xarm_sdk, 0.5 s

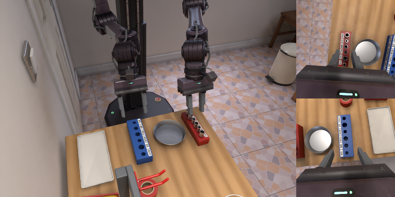R 566 -231 89, 49 -7 -87, -14 -99 0, 68. L 653 -32 101, 34 -3 -94, -7 -100 0, 34. Camera 1097 -407 671, -67 29 -68, 39 92 0
right.set_servo_cartesian([566.0, -230.6, 89.3, 180.0, -29.9, -8.2])
right.set_gripper_position(527)
left.set_servo_cartesian([652.7, -31.5, 101.1, 179.9, -20.2, -4.2])
left.set_gripper_position(260)

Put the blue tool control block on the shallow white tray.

right.set_servo_cartesian([566.2, -230.8, 82.2, 179.9, -29.9, -8.2])
left.set_servo_cartesian([653.2, -31.9, 93.0, 179.9, -20.2, -4.2])
